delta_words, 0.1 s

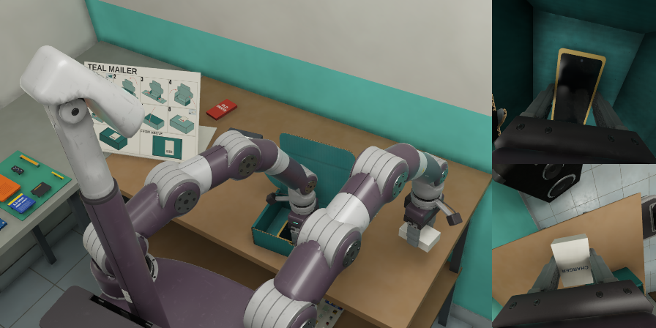R 308 1187 951, -1 100 0, -71 -1 -71, 53. L 23 1296 1058, 0 100 0, 50 0 87, 69. Base. Camera 1311, -8 69 72, 99 11 0

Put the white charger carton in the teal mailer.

R right 0 tipaway 0 close 9 L left 1 down 1 tipaway 0 open 15
